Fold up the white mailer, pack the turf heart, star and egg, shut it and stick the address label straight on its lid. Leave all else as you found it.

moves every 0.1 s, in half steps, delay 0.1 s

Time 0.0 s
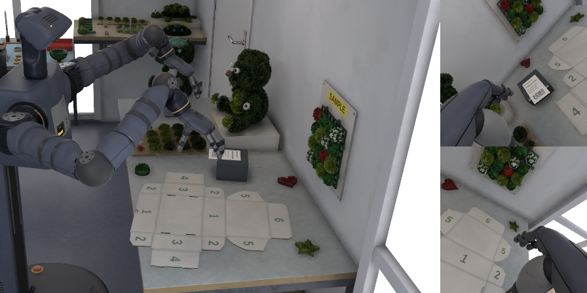C527 R501691622500600500600500493096t515488623i521606624m504606625r487607622l472604602e437679563 L481687719500600500400500507096t515512623i521394624m504394625r487393622l472396602e430671791

hold
E493509
E477530
E461552
E456558
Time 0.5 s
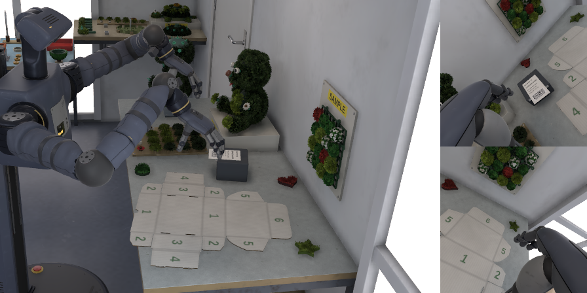C527 R501691622500600500600500493096t515488623i521606624m504606625r487607622l472604602e437679563 L481687719500600500400500507096t515512623i521394624m504394625r487393622l472396602e430671791

E467544
hold
hold
hold
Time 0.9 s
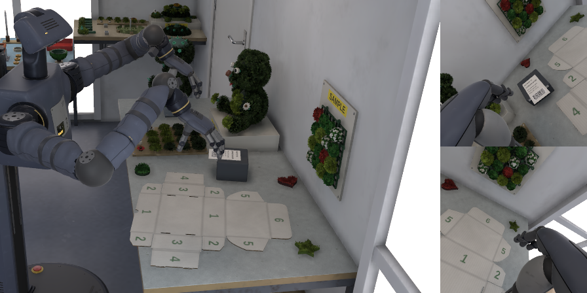C527 R501691622500600500600500493096t515488623i521606624m504606625r487607622l472604602e437679563 L481687719500600500400500507096t515512623i521394624m504394625r487393622l472396602e430671791

hold
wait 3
R500494500 L500494500
R500484500e500484500 L500484500e500484500
R500472500e500470500 L500472500e500470500
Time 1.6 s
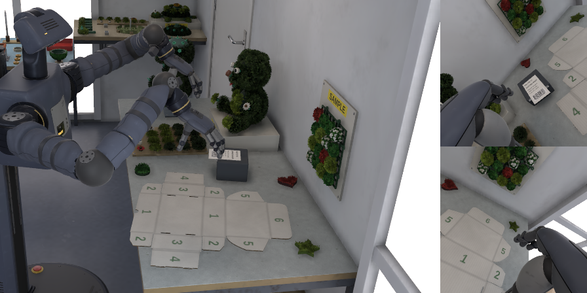C527 R501690622500600500600500493096t515488623i521606624m504606625r487607622l472604602e437679563 L481686719500600500400500507096t515512623i521394624m504394625r487393622l472396602e430671790

R498460501e499460498 L498462501e500460500
R498454501e500456500 L498454501e500456500
R500444500e501452502 L500444500e501450497
R500450500e501456502 L500450500e501454497
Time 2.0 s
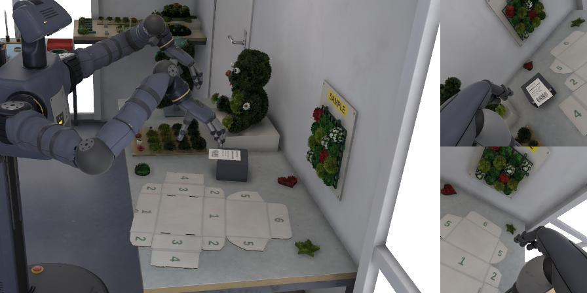C527 R501681622500600500600500493096t515488623i521606624m504606625r487607622l472604602e437670563 L481677719500600500400500507096t515512623i521394624m504394625r487393622l472396602e430663791

R500458500e500460500 L500458500e502460499
R500460500e499460498 L500460500e500460500
R500458500e500458500 L500458500e500458500
R500458500e500458500 L500458500e500458500
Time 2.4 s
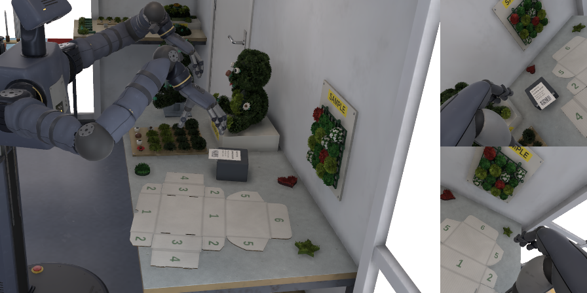C527 R501671622500600500600500493096t515488623i521606624m504606625r487607622l472604602e437661563 L481667719500600500400500507096t515512623i521394624m504394625r487393622l472396602e430653790

R500458500e500458500 L499458498e500458500
R500460500e500460500 L499460498e500460500
R499464498e499464498 L500464500e500464500
R500462500e500462500 L500462500e500462500
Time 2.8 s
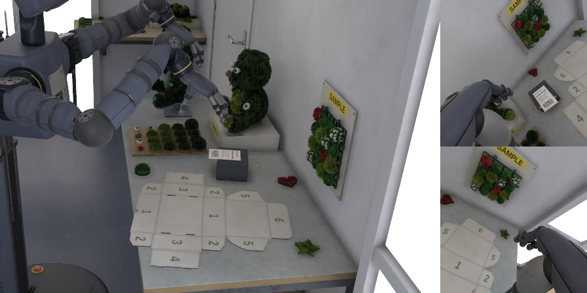C527 R501662622500600500600500493096t515488623i521606624m504606625r487607622l472604602e437651563 L481657719500600500400500507096t515512623i521394624m504394625r487393622l472396602e430644790

R500462500e500462500 L500462500e500462500
R498462501e500462500 L498462501e500464500
R498464501e499464498 L498464501e500464500
R500464500e499462498 L500464500e498462501
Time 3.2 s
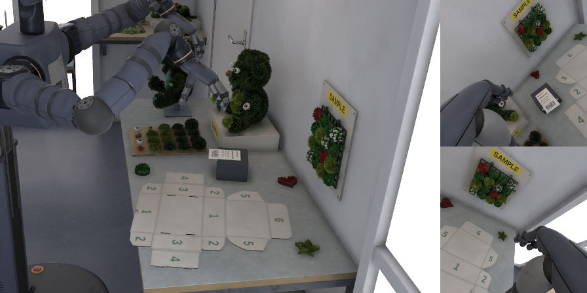C527 R501653622500600500600500493096t515488623i521606624m504606625r487607622l472604602e437643563 L481649719500600500400500507096t515512623i521394624m504394625r487393622l472396602e430636790

R500468500e499466498 L500468500e498466501
R499478498e499474498 L500478500e499472503
Re499486498 L500490500e499484503
hold
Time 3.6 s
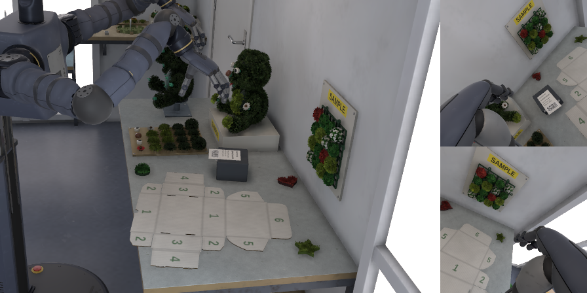C527 R501647622500600500600500493096t515488623i521606624m504606625r487607622l472604602e437636563 L481643719500600500400500507096t515512623i521394624m504394625r487393622l472396602e430628790

hold
hold
hold
hold
B508500507
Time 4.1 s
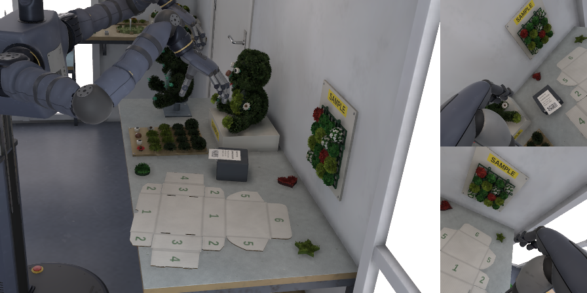C527 R501648622500600500600500493096t515488623i521606624m504606625r487607622l472604602e436635563 L481643719500600500400500507096t515512623i521394624m504394625r487393622l472396602e430628791

R500498500 B521500518
B529501526
R516506505 B527501525
B516500513
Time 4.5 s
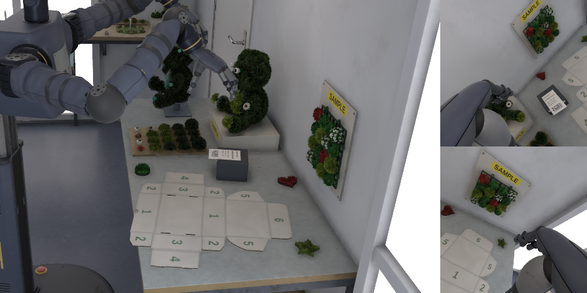C527 R510647627501600500600499497096t515488623i521606624m504606625r487607622l472604602e449635566 L485643724501600500400501503096t515512623i521394624m504394625r487393622l472396602e432628793

R491496498
R475490492
hold
hold
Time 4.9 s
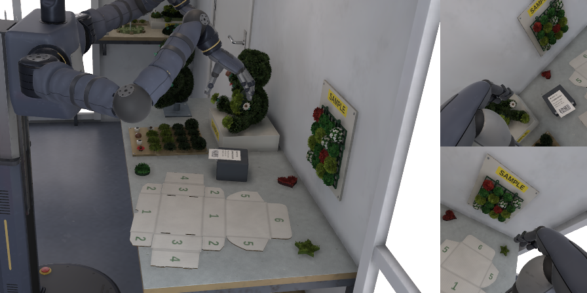C527 R517648632499600500600501500096t515488623i521606624m504606625r487607622l472604602e455635568 L491644728499600500400499500096t515512623i521394624m504394625r487393622l472396602e433628795

hold
hold
hold
hold
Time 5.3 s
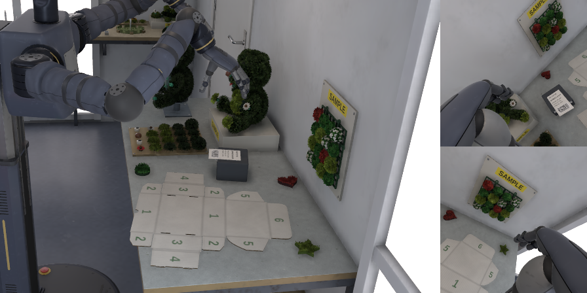C527 R516648631500600500600500500096t515488623i521606624m504606625r487607622l472604602e455635568 L489644727500600500400500500096t515512623i521394624m504394625r487393622l472396602e433628795

hold
R494496500
R502502501 L502502501i499500500m500504500
Li498500500m500524497r500516501l500505502
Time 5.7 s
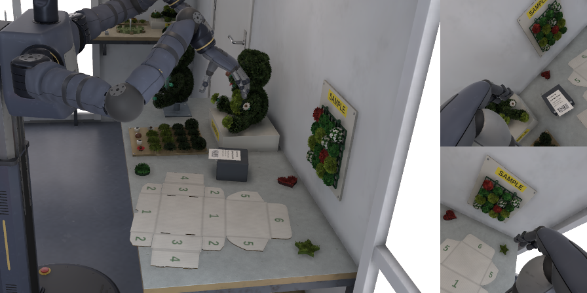C527 R515647631500600500600500500096t515488623i521606624m504606625r487607622l472604602e455635568 L488643727500600500400500501096t515512623i521394624m504394625r487393622l472396602e433628795

Li496500500m501551480r500544493l502529507
Li495500500m502555456r502562465l506558491
Lm502535456r503548448l507559463
Lm501512473r502520457l505534455
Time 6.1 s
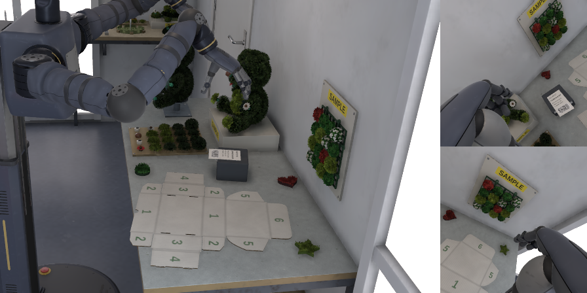C527 R516648631500600500600500500096t515488623i521606624m504606625r487607622l472604602e455635568 L489644727500600500400500500078t515512623i517394624m505444605r488438613l474427608e433628795

Lm501503492r501504480l501508467
Lm500501495l500499487
R500502500 L502502499t500499501i500499500r500501495l500499495
R493518498500490500500 L504518491500506500500r500500498l501500498
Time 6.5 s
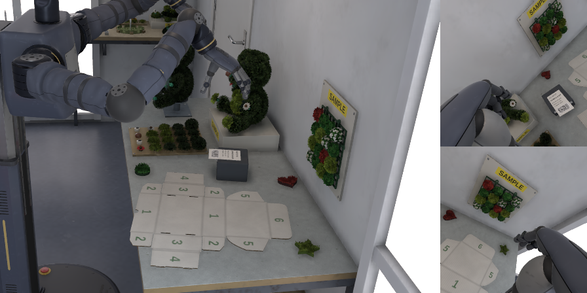C527 R516648631500600500600500500096t515488623i521606624m504606625r487607622l472604602e455635568 L489644727500600500400500500071t515512623i515396624m506457577r490460570l478462562e433628795

R489542497500478500500r500499500 L507542478499516498500t500498501i500502501r500499497l500500499
R486562495500472500500i500499500m500499500 L514568465498524499500t500497501i500503501l500500499
R486572495500468500500t500501500l500499500 L521584460498530499500t500488503i500512503m500500498r500500497l500499498
R486574495500466500500 L522590457497532497500t500495501i500503501m501500500r500500499l501500500
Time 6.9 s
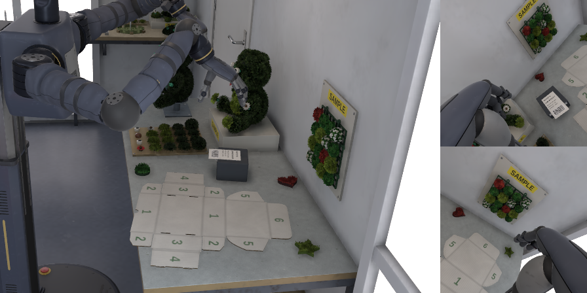C527 R513656631500600500599500513096t515488623i521605624m504606625r487606622l472604602e452641564 L491652723501600499401501511068t515510624i515398625m506456574r490460567l479461560e434632795

R484572496500466500500m500499500l500499500 L520592458497532497500t500489502i500510502m500500499r500500499l500500499
R483572498500466500500 L520592458497532497500t500504499i500493498m500500501r500500501l500500501e510538491
R483574496500466500500i500499501m500499500r500499500 L521592455497532497500t500500499i500498499e512536491
R483574496501464502500t500501501 L521592455497532497500i500498498
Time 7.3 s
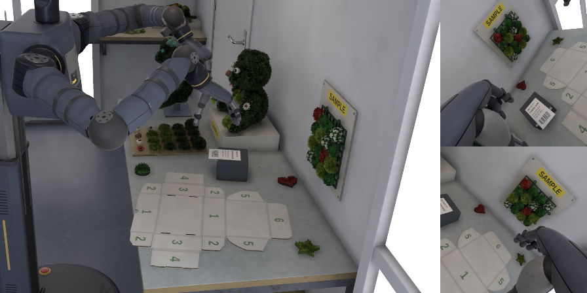C527 R510673630500600499592500539096t515489623i521605624m504605625r487606622l472603602e446651557 L495673713502600497406503535054t515501626i515407627m506456574r490460565l479461559e436642794

R484574496502466501500m500499500r500499500l500500501 L521592455497534497500t500496499
R486574495502466499500e473522482 L522592457497534495500i500503499
R484572494500466500500m500499500r500499500 L520594458497532495500t500496500i500505500
R483572496500466500500 L520592456497532497500t500496499i500506498
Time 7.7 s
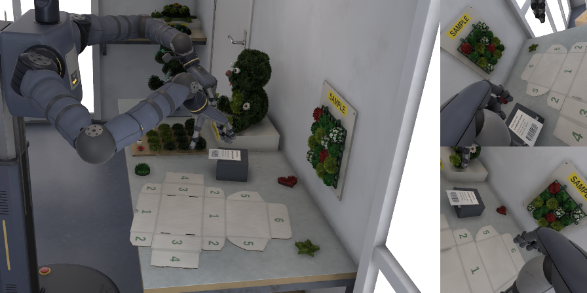C527 R507689629500600500579500562096t515490624i521604625m504604625r488604622l472603603e439657553 L500693703503600495419506558054t515500624i515406625m506456574r490460566l478461560e439651790

R483574496500466500500t500501500i500499500m500499500 L522592457497532497500t500495497i500506495
R484574496500466500500 L522592457497532497500t500495494i500505492e527534462
R484574496500466500500m500499500r500499500l500499501 L522592457499532496500t499495493i499504492
R484574496500466500500 L522592457499532496500t499497494i499504493
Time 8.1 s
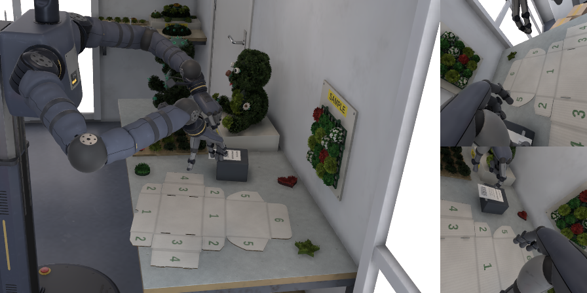C527 R503705628500600500560500580096t515490624i521602625m504603625r488604622l472603603e435663551 L505714693504600492435508576044t516494622i516414620m506456574r490460566l478461560e445660783

R484574496500464500500t500501500i500499500m500499500 L521592455497532497500t500495496i500502500
R484572496500464500500 L520592458497532497500t501487497i502511498m500500498r500500498l500500498
R484572496500466500500m500499500r500499500 L520590458497532497500t500496493i501504493m500501500r500500499l501500500
R484574496500466500500 L519578462497528497500t500499493m500500501r500500501
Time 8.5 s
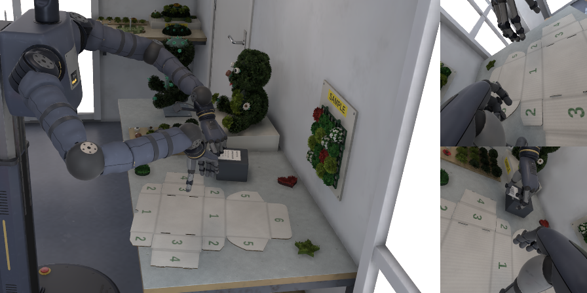C527 R500722627500600500536500593095t515491624i521601625m504603625r488603622l472601604e434669553 L510734684503599490456510589034t515487615i515419616m506456574r490460566l478461559e451670771

R483572496500466500500t500501501m500499500 L515562469499524496500t500502494m500500501r500500501l500500501
R484566496499468498500 L508536483499514496500t500498500i500502499
R487558497499472498500 L501512496t501492499i501508498m500500497r500500497l500500497
R492536500500482500500 Lt500499500i500501500m500500499r500500499l501500500
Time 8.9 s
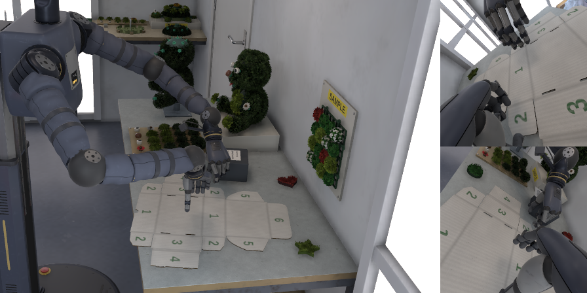C527 R496738626500600500512500599093t515493625i521601625m504602625r488602622l472600604e434676556 L513748677503599488472512595030t515485608i516422608m506457574r490460566l479461560e453680758

R496514501 Lt501502498i500497500m500500501r500500501l500500501
Lr500500502
Lt500502499m500500501r500500501
hold
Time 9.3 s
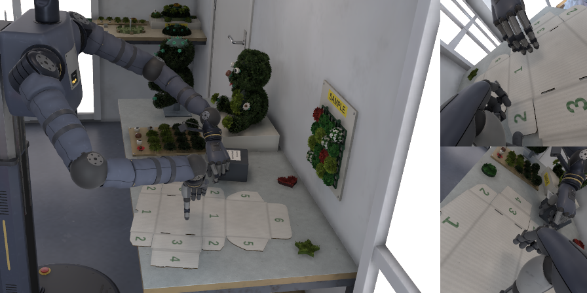C527 R495743626500600500503500600094t515493624i521601625m504602625r488602622l472600604e434678558 L513748677503599488472513595029t516483608i516423608m506457574r490460566l478461560e453680758

hold
hold
R500498500 L502500501
hold
hold
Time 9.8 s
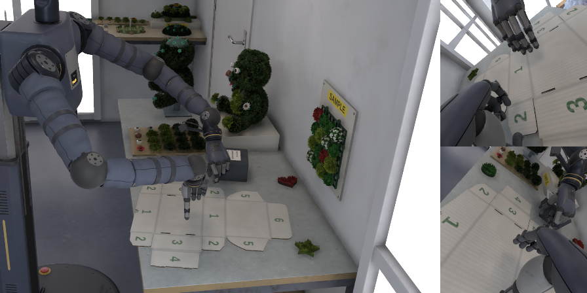C527 R495743626500600500504500600094t515493624i521601625m504602625r488602622l472600604e434678558 L513748677503599488472513595030t516484607i516422608m506457574r490460566l478461560e453680758

R501518498e505500503
R503538495498498501500
R503546495
R501544496
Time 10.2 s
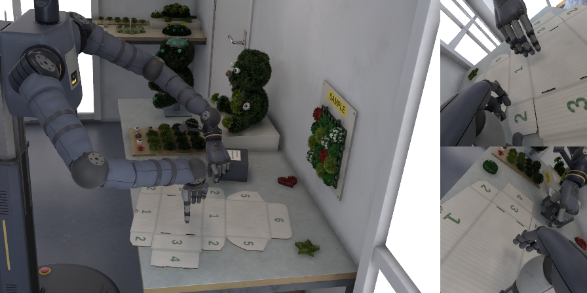C527 R496746625500600499503501600094t515493624i521601625m504602625r488602622l472600604e435678559 L513748677503599488472513595030t516484607i516422608m506457574r490460566l478461560e453680758

R501536496499500498500
R499530496
R499528496
R498534492
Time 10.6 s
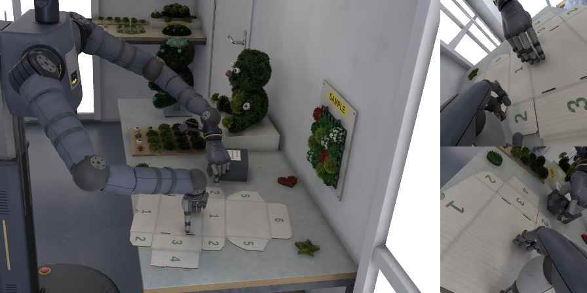C527 R496754625501600500503500600093t515493624i521601625m505601624r488602622l472600604e435682561 L513748677504599488472513595030t516484607i516422608m506457574r490460566l478461560e453680758

R498534492m499500502
hold
R498534492i500499501m498500503
hold
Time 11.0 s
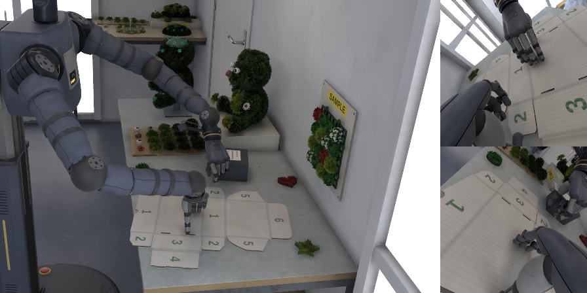C527 R496754625502600501503499600094t515492624i521601625m505601623r488602622l472600604e434683562 L513748677504599488472513595030t516484607i516422608m506457574r490460566l478461560e453680758

Rt499501500 L506506498
Rm497500503 L507526494502502501500
Rt499502500m497500503 L508546490504502501500
L508546490504500501500
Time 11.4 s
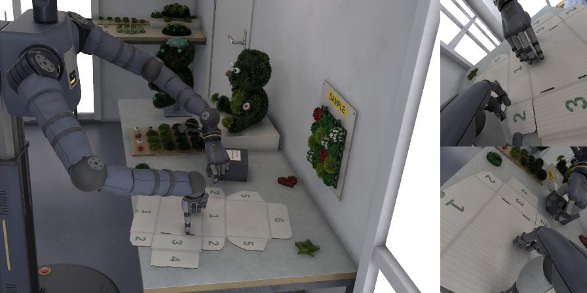C527 R496754625502600502503498600094t515492624i521601626m505601624r488602622l472600604e434683562 L513750677504599488473512595030t516484607i516422608m506457574r490460566l478461560e453681757

Rm497500503 L507536494
Ri500500499 L505526497e501504487
Ri500500499 L507516494
Ri500500499m497500503 L507508488
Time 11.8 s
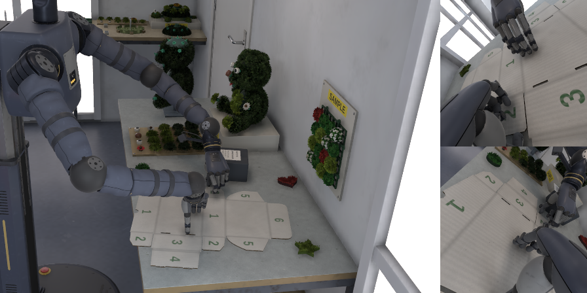C527 R496754625502600503503497600094t515492624i521601626m505602625r488602622l472600604e434683562 L513758676503599490473510596030t516484607i516422608m506457574r490460566l478461560e453684752

Ri500502498 L504506483
Ri500504497m496500503 L504500484
Rt500503501i500506497 L504496491
Ri500506496 L504500499t501497499
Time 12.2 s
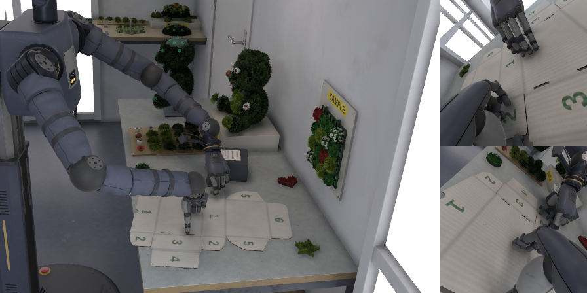C527 R496754625502600503502497600093t515491624i521599626m505601625r488602622l472600604e434683562 L513758674504600491473510596031t515486608i516422608m506457574r490460566l478461560e453684750

Ri500502500 L504508507t501497498
Ri500499501 L504512499t501497498
Rt500503501i500497502 L505510486
L504498484496500501500
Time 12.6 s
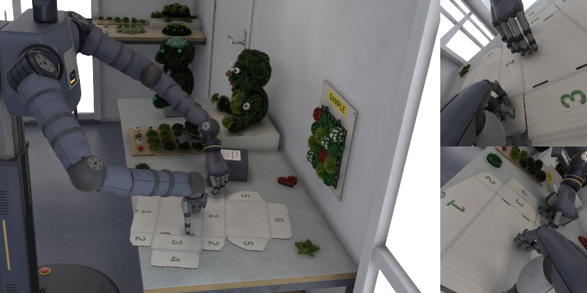C527 R496754624502600503502497600095t515492624i521604624m504601626r488602622l472600604e434683562 L513758675504599490473510596029t516484607i516422608m506457574r490460566l478461560e453684751

L505490486494500500500t501498499
Rm496501502 L505480486491500498500
L504474484489500499500
L504472483485500498500t501497498
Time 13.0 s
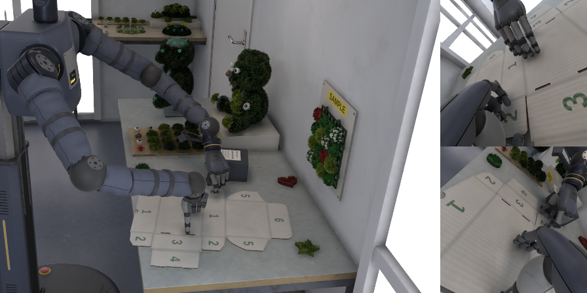C527 R496754625502600503502497600094t515492624i521601625m504601626r488602622l472600604e434683562 L513755674505599487473514595031t516485608i516422608m506457574r490460566l478461560e452684753

Rm497502501 L503472479483500496500
Rt500504501 L503472472478500495500t501496498
L503470464476500494500
L503474454474500494500
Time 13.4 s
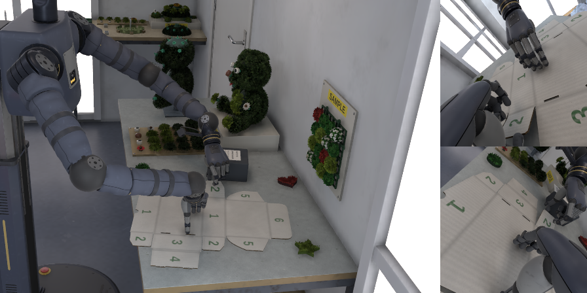C527 R496754625502600503502497600094t515492624i521601625m504601625r488602622l472600604e434683562 L513748672508597475474526593030t516485607i516422608m506457574r490460566l478461560e450686756

L502482444474500494500e485530483
Rt501504501 L502498435481500497500e494526469
Rm497502502 L505516431489500499500t500502500e503520454
L505532433502500501500t500505501
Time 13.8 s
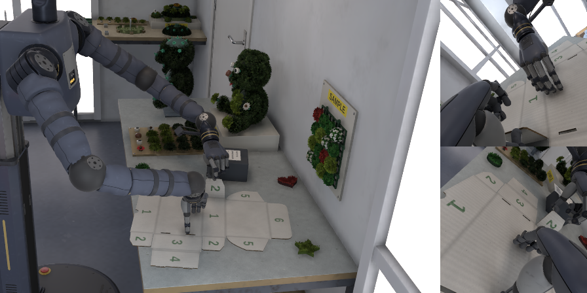C527 R496754624502600502502498600093t514493624i521601625m503602625r488602622l472600604e434683562 L513740662513590459475543587024t517478605i516422608m506457574r490460566l478461560e448690754

Rm497501502 L506532436511500503500t500504501
Rt501503501 L507536447516500506500
R499536496 L506542461520500507500t499503500
L508542473518500506500
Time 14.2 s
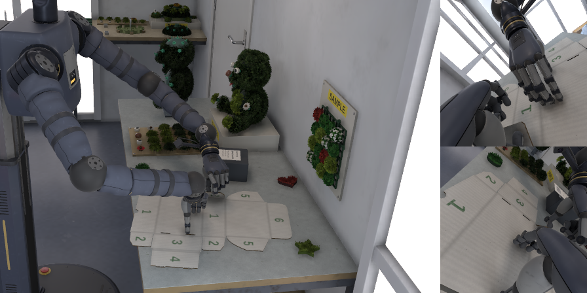C527 R496754624502600502502498600093t515493625i521601625m504602625r488602622l472600604e434683562 L513747648510593465475536590029t517483607i516422608m506457574r490460566l478461560e452689741

L507532488513500503500
R498536494t501502500m497501502 L509498510507502502500
L510462530502502501500
L508440547504496501500e520452569
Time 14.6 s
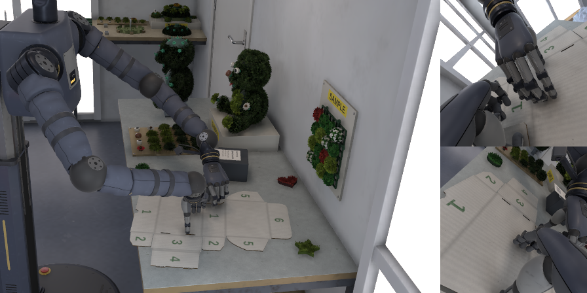C527 R496754624502600502502498600093t515493625i521601625m504602625r488602622l472600604e434683562 L513752646507597475475526593030t516484607i516422608m506457574r490460566l478461560e455687735

Rm497500502 L503434553507488504500t500501500
Rm497500503 L492446548510478506500t501500500
L478460535510472506500t500499500e503454559
Rt501503501 L463478518508468506500t500499500e489488544
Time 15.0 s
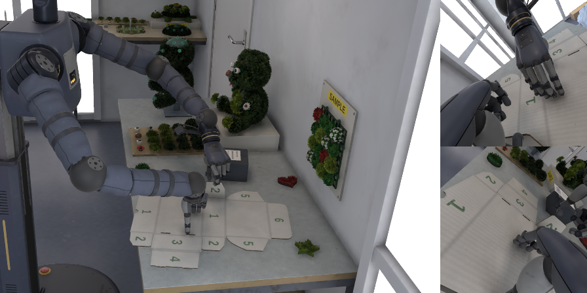C527 R496754624502600503502497600094t515492624i521601625m504602625r488602622l472600604e434683562 L512738657508598481466521592030t516485607i516422608m506457574r490460566l478461560e459674751

L451496502506466507500
L440506493503464505500
Rm496500502 L437510489503464503500
L435512488503462503500
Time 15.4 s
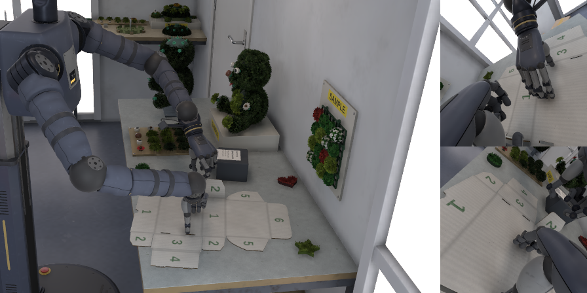C527 R496754624502600503502497600094t515492624i521601625m504601625r488602622l472600604e434683562 L500735659508599487444515581029t516484607i516422608m506457574r490460566l478461560e454677758

L435512488503462503500
L435512488502462501500
L434512486502462501500
L432516485503464503500e473550461
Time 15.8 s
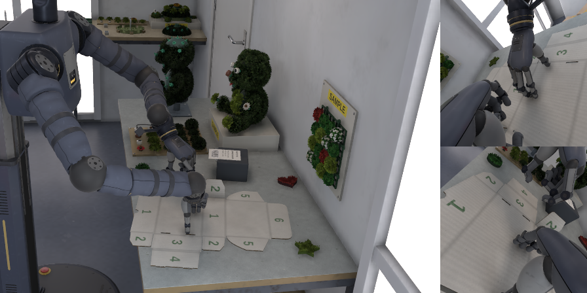C527 R496754624502600503502497600094t515492624i521601625m504601625r488602622l472600604e434683562 L484737657510599491423513562029t516484607i516422608m506457574r490460566l478461560e446691756

L431524483503464505500e473548453
Rm497500502 L433536480503464505500
L434548476503464503500
Rt502503501 L440552474503466503500
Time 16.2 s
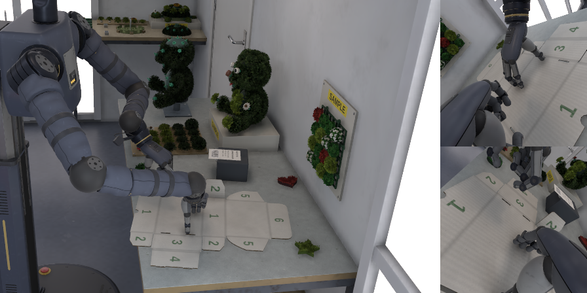C527 R496754624502600503502497600094t515492624i521601625m504601625r488602622l472600604e434683562 L468741654509599495408510538029t516484607i516422608m506457574r490460566l478461560e438702746

L451548478503472503500
L469534485502482501500
hold
hold
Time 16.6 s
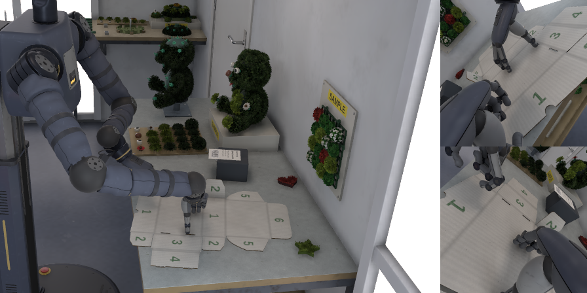C527 R496754624502600503502497600093t515493624i521601625m504602625r488602622l472600604e434683562 L456750649508600499402509518029t516484607i516422608m506457574r490460566l478461560e429711736

L508504500501500502500
L506504498e506496500
L508512498
L514528498499500502500
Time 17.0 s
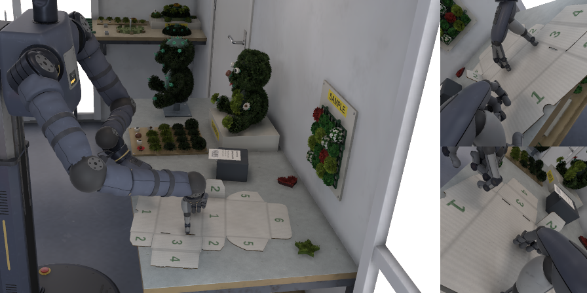C527 R496754624502600503502497600093t515493624i521601625m504601625r488602622l472600604e434683562 L456751649508600499402508517029t516484607i516422608m506457574r490460566l478461560e429711735

L515536500
L511534501501500502500
L508528500
L510520497
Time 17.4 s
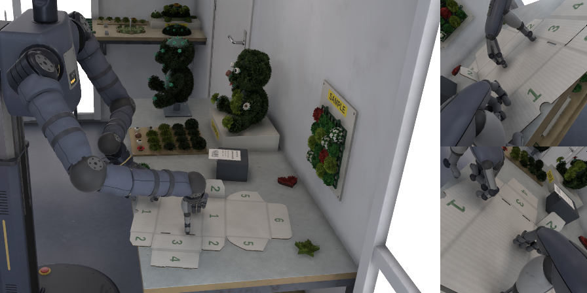C527 R496754625502600503502497600093t515493624i521601625m504601625r488602622l472600604e434683562 L458757649507600499402508517029t516484607i516422608m506457574r490460566l478461560e428712735

L514512498
L523510500t501501500
L523506502
L517498502
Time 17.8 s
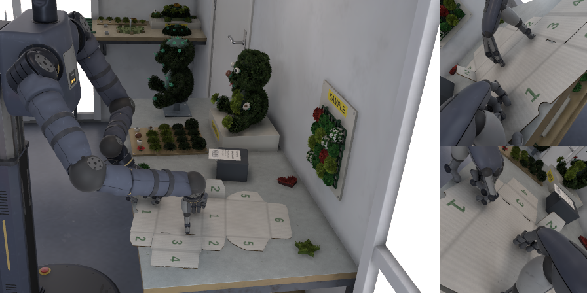C527 R496754624502600503502497600093t515493624i521601625m504601625r488602622l472600604e434683562 L459758649507600499402507517029t516484607i516422608m506457574r490460566l478461560e428711735

L508500500
L496506499e501500502
Rm497499501 L498510501t500498499
L515510500t500499500
